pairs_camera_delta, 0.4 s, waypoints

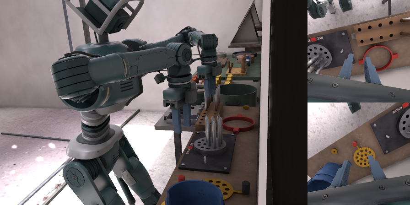R 84 67 894, 9 95 30, 58 -30 76, 44. L 236 -41 1278, 9 95 31, 69 -28 67, 26. Base. Camera 540, -8 -95 -30

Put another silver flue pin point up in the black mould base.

R: position x=+0 y=+0 z=+0 | L: position x=+44 y=-40 z=+149 rotation rx=-0.2 ry=-11.9 rz=-3.5
